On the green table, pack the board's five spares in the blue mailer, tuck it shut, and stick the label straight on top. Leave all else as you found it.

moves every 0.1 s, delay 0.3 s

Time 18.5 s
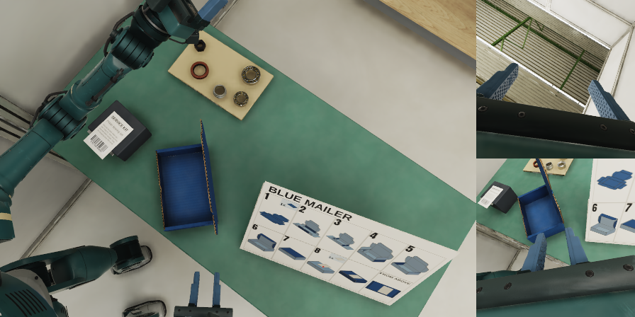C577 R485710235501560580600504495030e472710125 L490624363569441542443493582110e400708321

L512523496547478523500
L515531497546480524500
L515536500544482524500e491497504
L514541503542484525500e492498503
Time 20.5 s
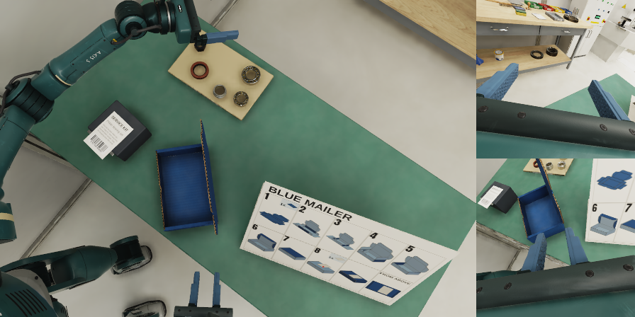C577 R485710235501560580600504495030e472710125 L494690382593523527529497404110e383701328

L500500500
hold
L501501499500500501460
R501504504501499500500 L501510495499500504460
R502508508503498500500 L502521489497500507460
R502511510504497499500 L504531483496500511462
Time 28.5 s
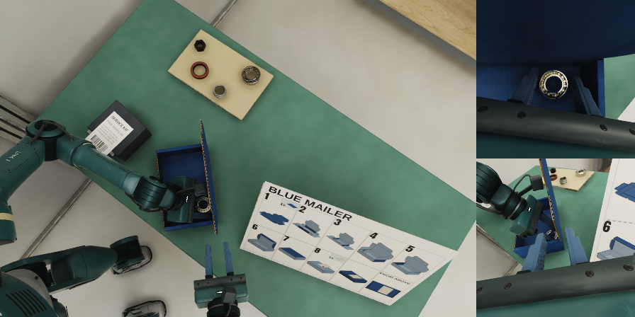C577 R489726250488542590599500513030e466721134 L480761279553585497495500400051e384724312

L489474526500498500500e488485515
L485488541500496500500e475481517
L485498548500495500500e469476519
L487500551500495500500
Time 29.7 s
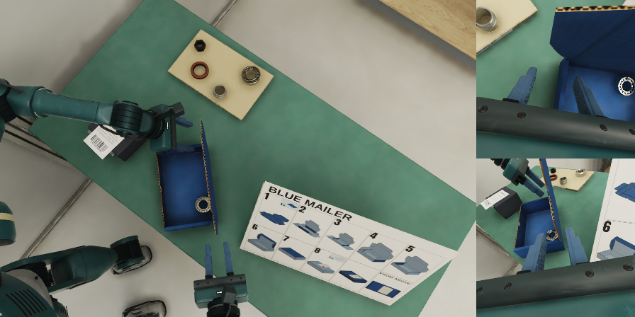C577 R489726250488542590599500513030e466721134 L469745326554584506511500401058e365700328

L526500535501494499500
L525500526501495499500
L521500518501496500500
L517500513500497500500
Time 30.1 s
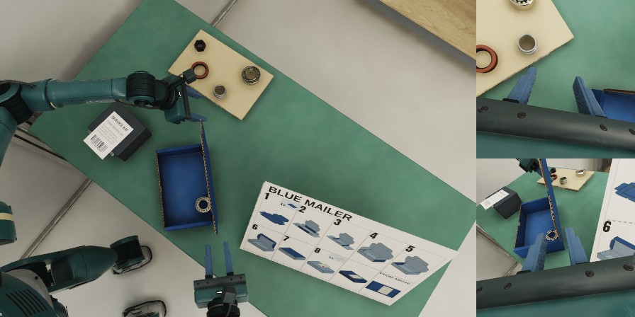C577 R489726250488542590599500513030e466721134 L477745346554583512522500402058e371702328

L509500507500498500500
L503500502
hold
hold
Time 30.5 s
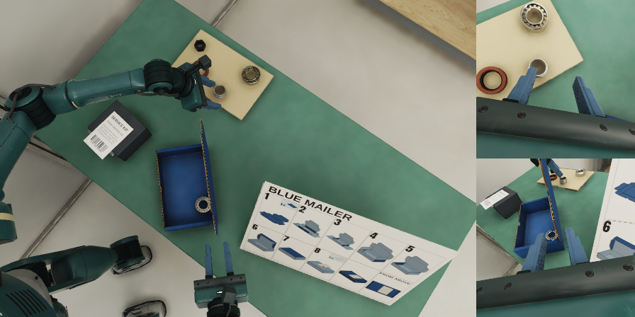C577 R489726250488542590599500513030e466721134 L485745354554583514527499404058e382706326

L502505508501499500500
L503510516501498499500
L504514519500497499500
L505517518500497499500
L505520512
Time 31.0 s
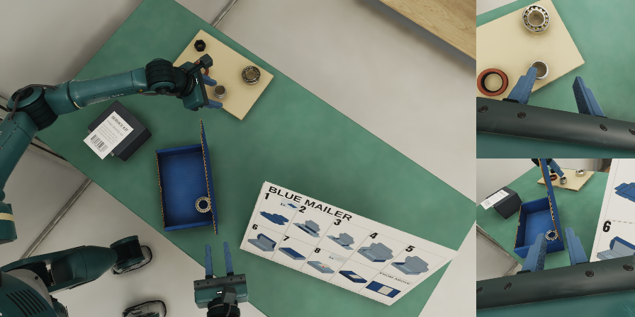C577 R489726250488542590599500513030e466721134 L485745355554583516528500404058e384706326

L504522505
L503519502
L503514500
L501508500
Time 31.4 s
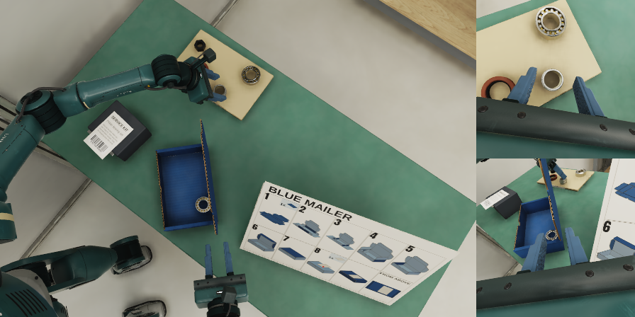C577 R489726250488542590599500513030e466721134 L487753362554582517531500405058e388708324

hold
hold
L500499500500500500468
hold
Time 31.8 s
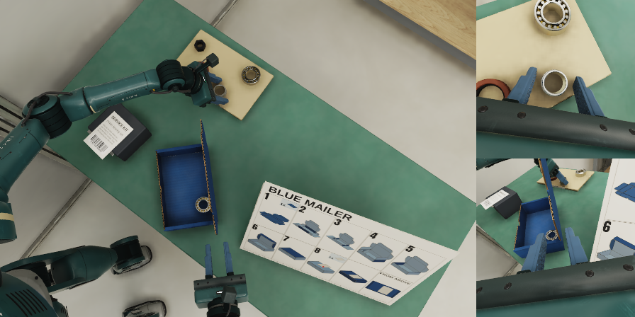C577 R489726250488542590599500513030e466721134 L488759363554582518531500405058e390710322

hold
L500500500
hold
hold
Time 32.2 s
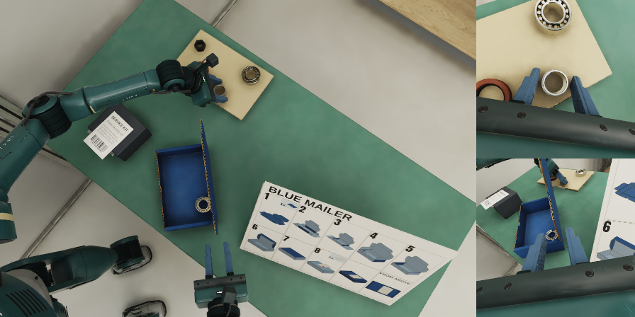C577 R489726250488542590599500513030e466721134 L488759363554582518531500405044e390710322

L500498500
L499489500
L497477498
L492471491500501501500
L486472482500502501500
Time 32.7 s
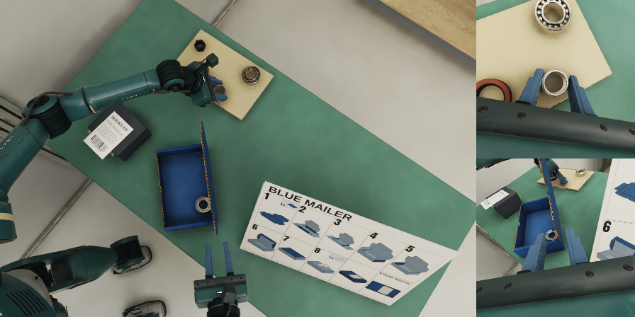C577 R489726250488542590599500513030e466721134 L488759363554582518531500405039e390710322

L479481470499503501500
L475491460499505501500e466494505
L475496455499506501500
L477496453499506501500
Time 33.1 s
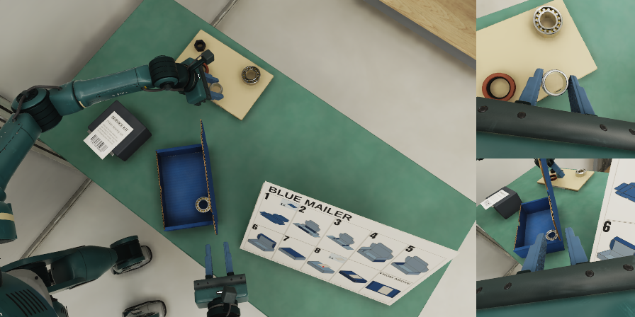C577 R489726250488542590599500513030e466721134 L485748359554583518530501405039e384706326

L481495452499507501500
L485495450499507501500
L491495451499507502500
L497495452499508502500
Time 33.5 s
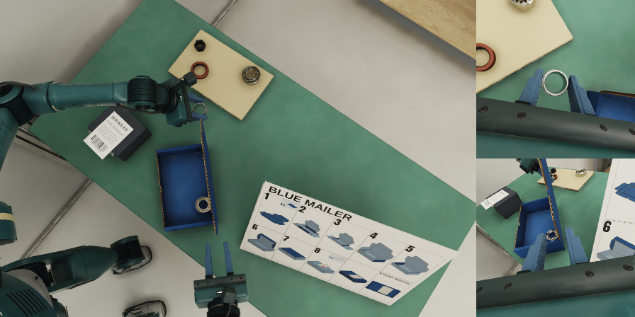C577 R489726250488542590599500513030e466721134 L475745340554583513522501403039e371703328

L503495457499507501500
L506495465500506501500
L507496474500505501500
L506497481499504500500
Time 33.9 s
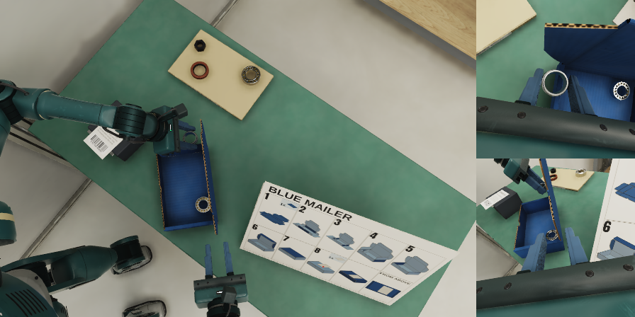C577 R489726250488542590599500513030e466721134 L471743319553585507512501401039e368702328

L503499489
hold
hold
hold
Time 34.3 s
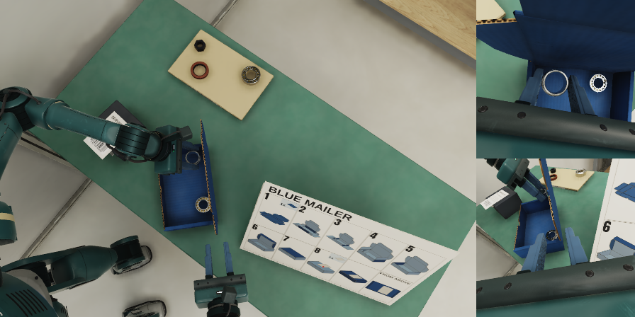C577 R489726250488542590599500513030e466721134 L474741307552585502504500400039e374707326

L501510501
L502521501500499500500
L503528500500498500500
L503528500
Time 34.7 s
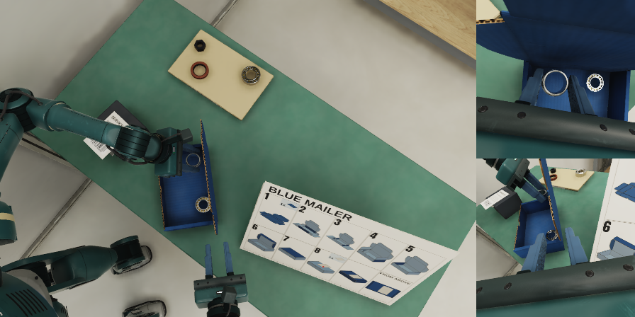C577 R489726250488542590599500513030e466721134 L474741306553585502504500400039e374707325

L502526500500499500500
L501523500
L501520500
L501516500500500500515
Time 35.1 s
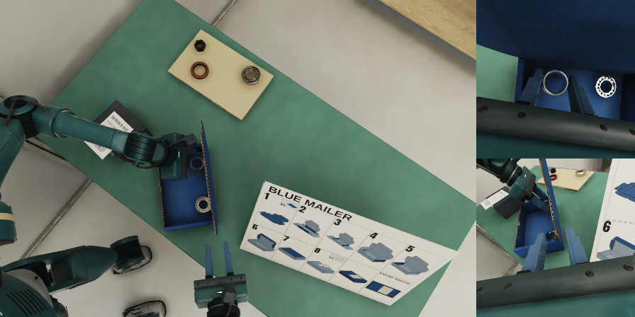C577 R489726250488542590599500513030e466721134 L475753306552585503506500400039e374711323

L500509500500500500508
hold
hold
L500497500
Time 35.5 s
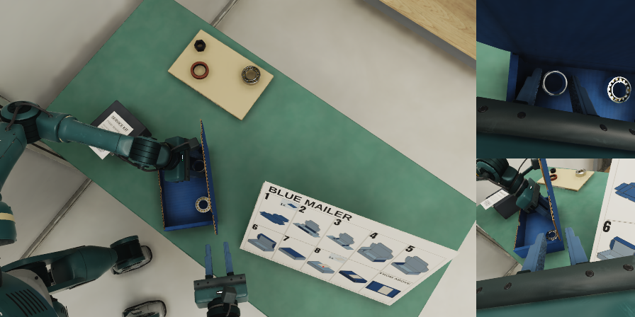C577 R489726250488542590599500513030e466721134 L476761306552585503506500400048e373715320

L499486500
L497474501500499500503
L494465506501498500500
L493463515501497500500
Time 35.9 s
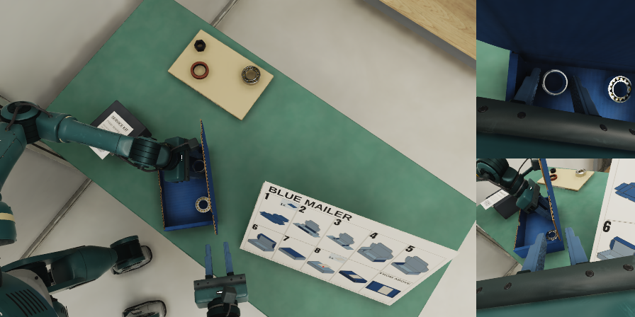C577 R489726250488542590599500513030e466721134 L476760306552585503506500400047e373715320

L494476533500492500500
L495491549500486499500
L495499556501484499500
L495500558501484499500
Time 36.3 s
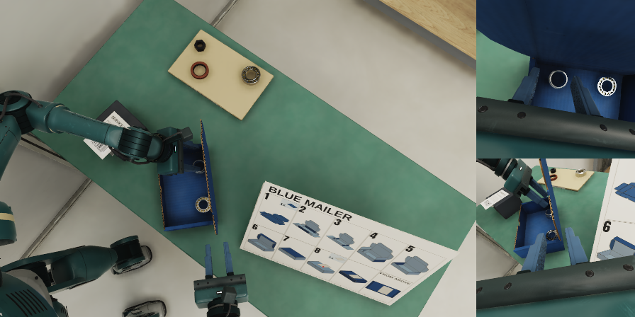C577 R489726250488542590599500513030e466721134 L473746311553585506510501401050e372709324

L494501558501484499500
L495501558501484499500
L496501557501484499500
L497500557501484499500
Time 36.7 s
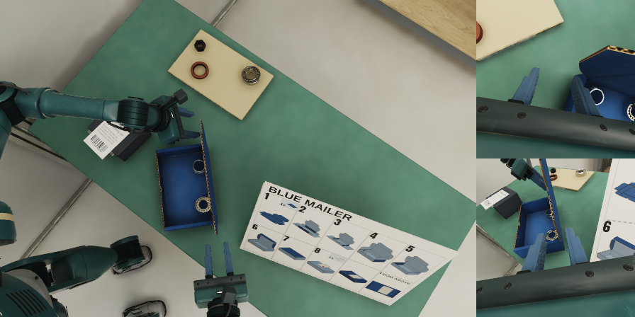C577 R489726250488542590599500513030e466721134 L471745335551584518533500406050e368703327

L497501557501484499500
L499501557502484499500
L501500557502483499500
L503500555502483499500
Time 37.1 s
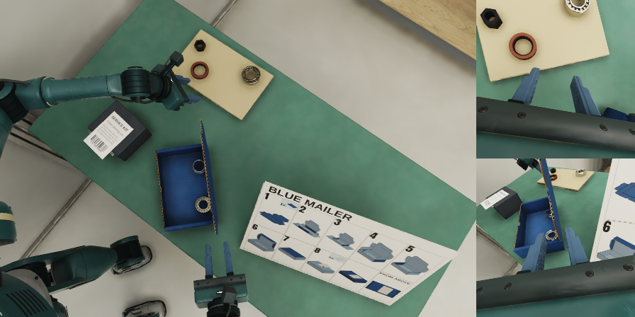C577 R489726250488542590599500513030e466721134 L469745360547583531554500416050e369701328

L504500548501484499500
L506499540501486499500
L506499530502489500500
L505500520502493500500
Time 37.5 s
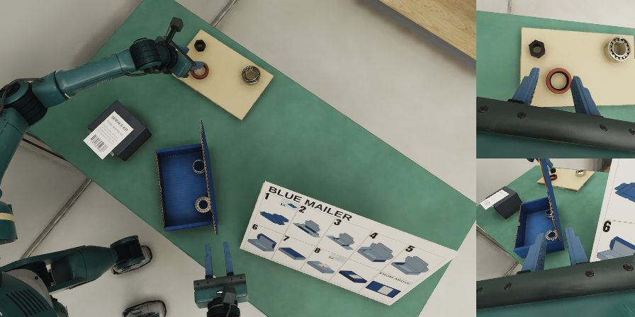C577 R489726250488542590599500513030e466721134 L468745384539582542573500432050e378704328

L503500511501496500500
hold
hold
hold
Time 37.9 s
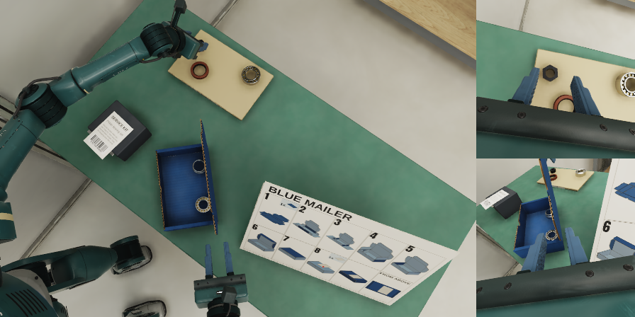C577 R489726250488542590599500513030e466721134 L470745396533581548582500443050e389703327

L501510503500498500500
L502520506500496500500
L503525507500495500500
L502524507500495500500
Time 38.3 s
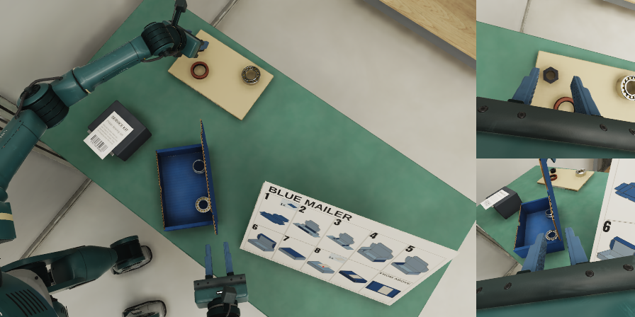C577 R489726250488542590599500513030e466721134 L470745396533581549583500444050e390703326

L502520506501496500500
L502516505501497500500
L501509502
hold
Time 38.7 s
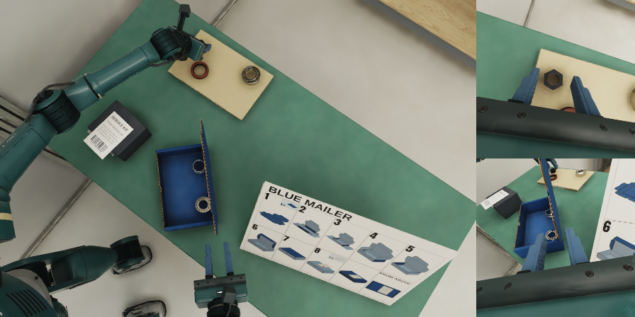C577 R489726250488542590599500513030e466721134 L471756399529581551587500450050e396705324

hold
L500499500500500500466
L500500500
hold
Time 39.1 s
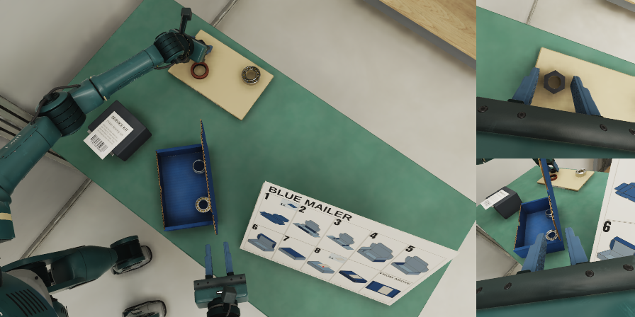C577 R489726250488542590599500513030e466721134 L471759400528581552588500452050e400706323

hold
hold
hold
L500498500
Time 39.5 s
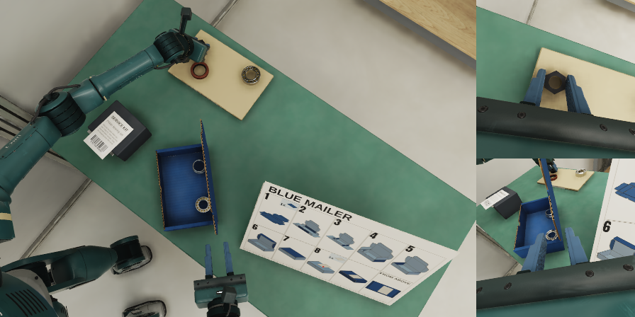C577 R489726250488542590599500513030e466721134 L471759400528581552588500452030e400706323

L499487499
L499475496
L498471485500504500500
L498475471499508500500
L498483457499512500500
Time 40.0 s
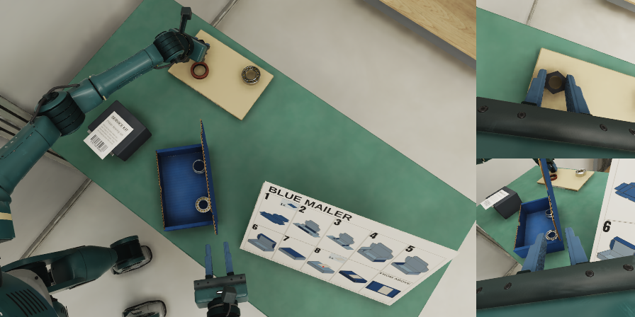C577 R490726250488542590599500513030e466721134 L471757400528581552588500452030e398705323

L498492447498516501500
L498498442498517502500
L499498442499517501500
L499497442499517501500
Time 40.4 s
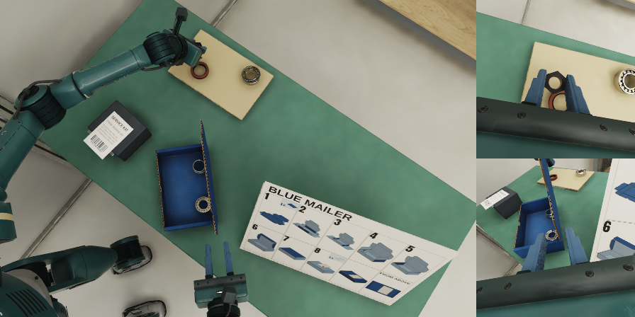C577 R489726250488542590599500513030e466721134 L471746389533581549582500443030e386705326

L499497442498518501500
L499497442498518501500
L499497442498517501500
L498497442499517501500
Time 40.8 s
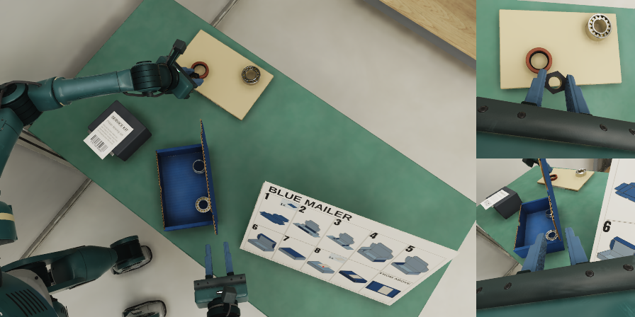C577 R489726250488542590599500513030e466721134 L471745364543582539565502424030e374703328

L498497442499517501500
L498496442499517501500
L499496442498517501500
L499497442498518501500
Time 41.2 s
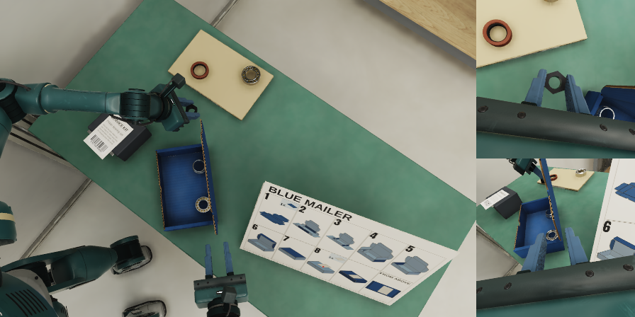C577 R489726250488542590599500513030e466721134 L470743339549583526544502410030e368701328

L499496445499517501500
L498496450499515500500
L498497458499512500500
L499498468499509500500
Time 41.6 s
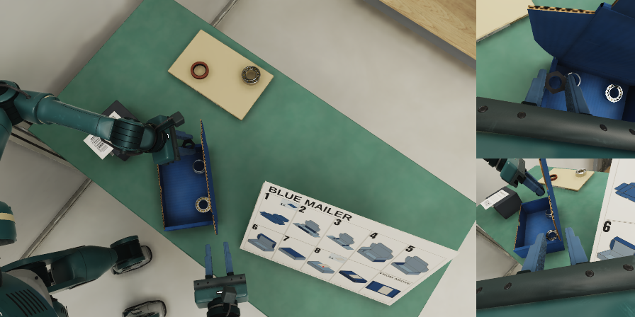C577 R489726250488542590599500513030e466721134 L470742314552584511520501402030e369703328

L500498477500507501500
L500499487
L500500496500502500500
hold
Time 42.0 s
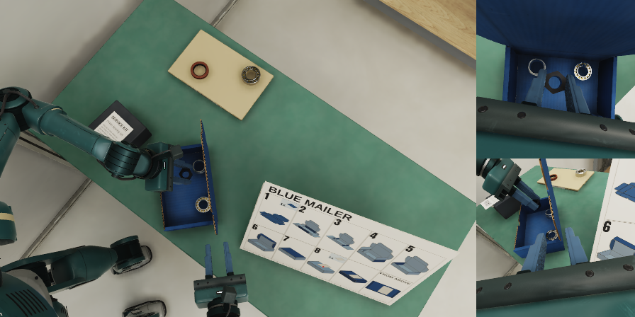C577 R489726250488542590599500513030e466721134 L469741296553585501501500400030e373707326

hold
hold
hold
L501510500
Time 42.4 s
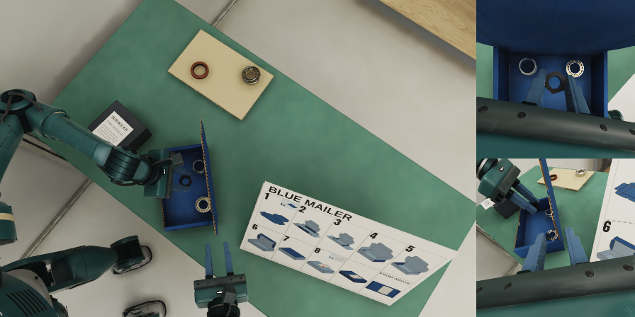C577 R489726250488542590599500513030e466721134 L469741292553585499497500400030e374708325

L502520499
L504527499
L504529499
L503527499
L501524499
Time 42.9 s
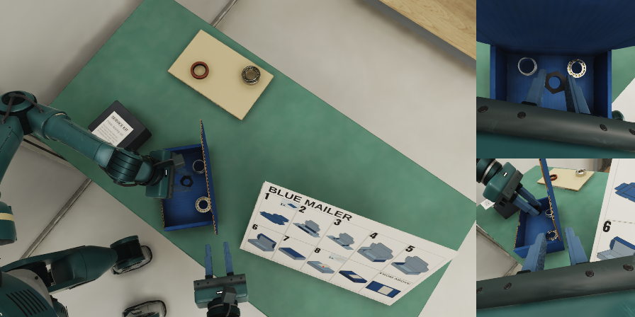C577 R489726250488542590599500513030e466721134 L470745292553585499497500400030e374710324

L501519500
L501515500500500500515
L500509499499500500508
hold
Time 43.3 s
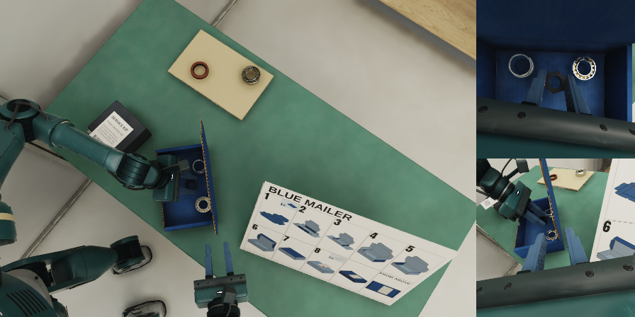C577 R489726250488542590599500513030e466721134 L471757292552585499497500400030e373714321

hold
L500498501
L499488501
L497476501501500500537
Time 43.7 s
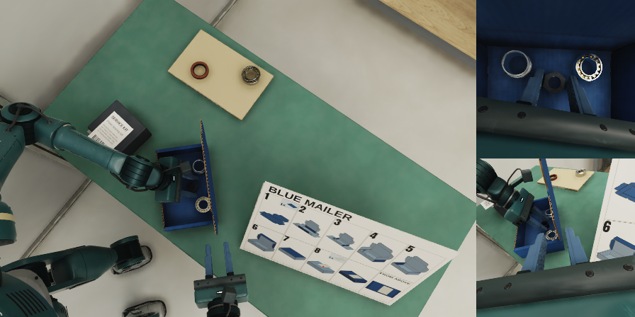C577 R489726250488542590599500513030e466721134 L471761292552585498497500400038e372715320

L495466504
L495464511500499500500
L496475527500494500500
L498489544500490499500
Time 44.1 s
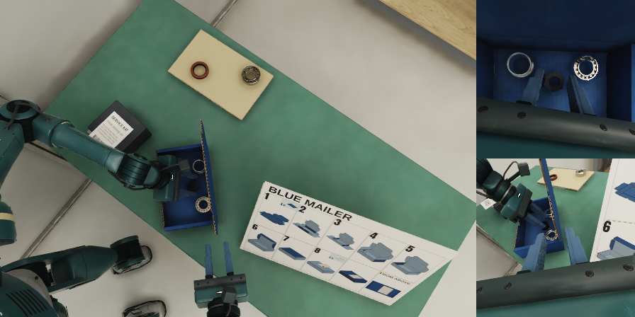C577 R489726250488542590599500513030e466721134 L471756292553585499497500400038e372713321

L499497552500489499500
L499500554501489499500
L500501553501489499500
L501501553501490499500
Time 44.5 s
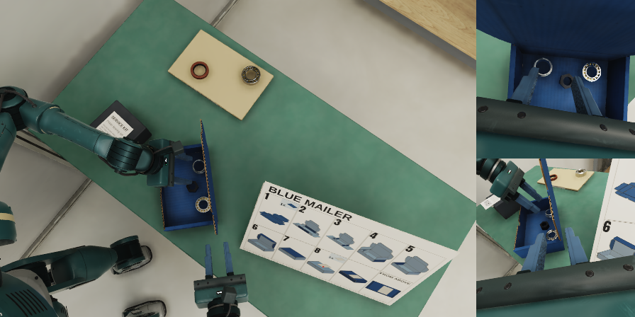C577 R489726250488542590599500513030e466721134 L469745303553585503505500400057e369705326

L503501554501490499500
L504501554501489499500
L508501552501488499500
L513500551501488499500
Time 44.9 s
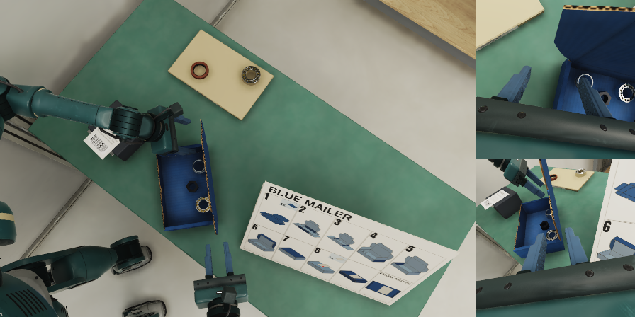C577 R489726250488542590599500513030e466721134 L469745326554584512521501402075e365698329

L519501549501488499500
L525501546501488498500
L533500540501488498500
L540499534502488499500
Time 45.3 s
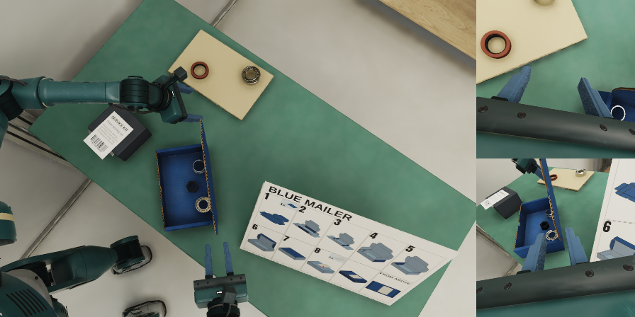C577 R489726250488542590599500513030e466721134 L472745349552583521537501407075e369700329

L545499524502489499500
L547499516501490499500
L543499510501492499500
L538499505502494499500
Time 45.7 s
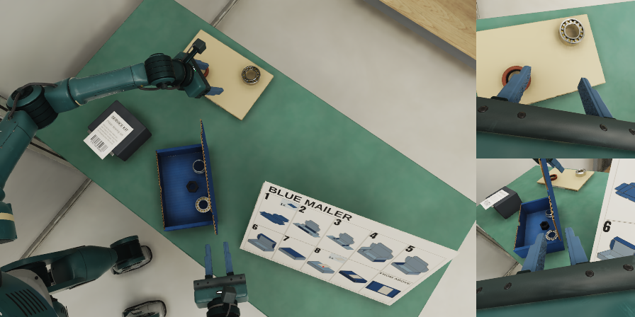C577 R489726250488542590599500513030e466721134 L485745368549581531553500415075e387706326

L530499503502495499500
L522498502501496499500
L512499500
hold
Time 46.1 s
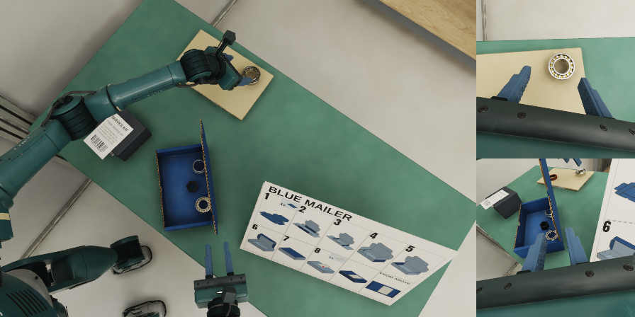C577 R489726250488542590599500513030e466721134 L502745373546581537563500423075e409704319

hold
hold
L502510502
L503520504
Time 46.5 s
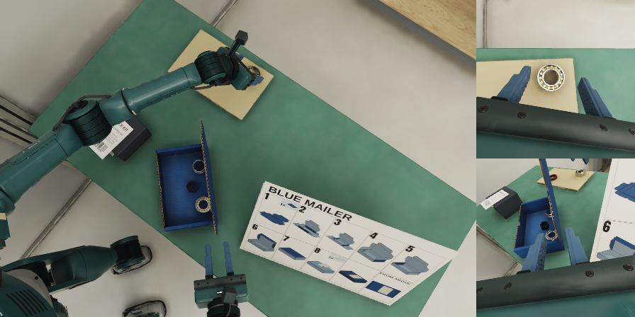C577 R489726250488542590599500513030e466721134 L508745373545580539566500425075e417701316

L505525505
L505525504
L504521503
L503515503
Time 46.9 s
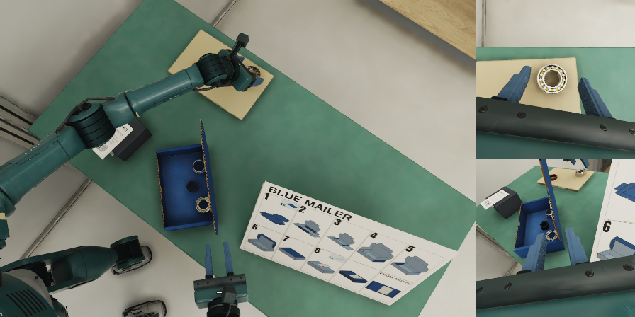C577 R489726250488542590599500513030e466721134 L509751375545580539566500425075e419701315

L502508502
hold
hold
L499500501500499500468
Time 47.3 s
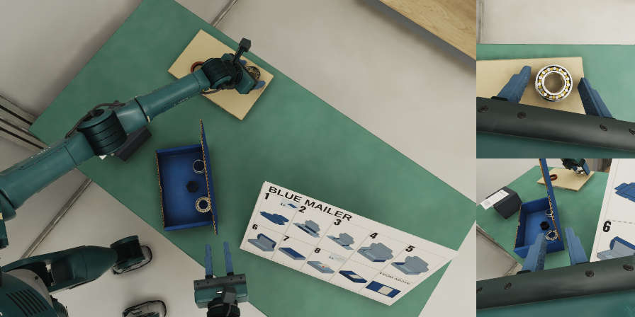C577 R489726250488542590599500513030e466721134 L510759376545580539566500425075e427698310

hold
hold
L500500500
hold
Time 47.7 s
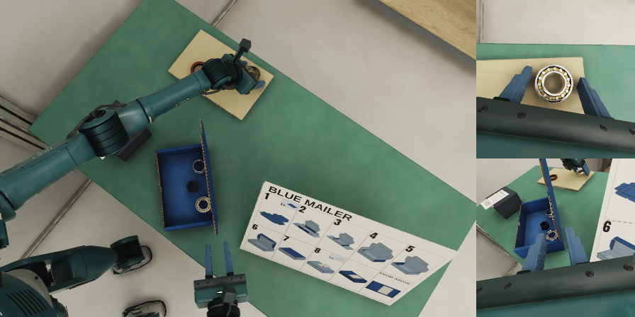C577 R489726250488542590599500513030e466721134 L510759376545580540566500425067e428697309

hold
L500498499
L500487499
L496475499500501500500
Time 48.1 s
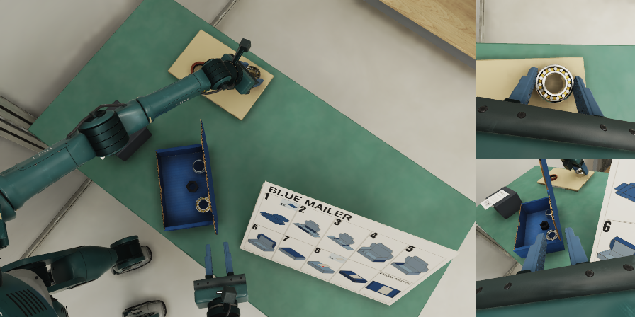C577 R489726250488542590599500513030e466721134 L510759376545580540567500425055e428697309

L485471497500504501500e463508525
L473474496499507501500e453508528
L461482491499510501500
L453491485499513502500
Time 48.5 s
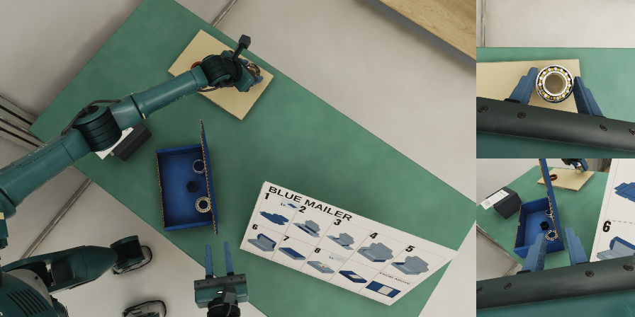C577 R490726250488542590599500513030e466721134 L509752376545580539566500425055e423699312

L452496475498515503500
L456495466498515502500
L462496457498514502500
L468496453498513502500
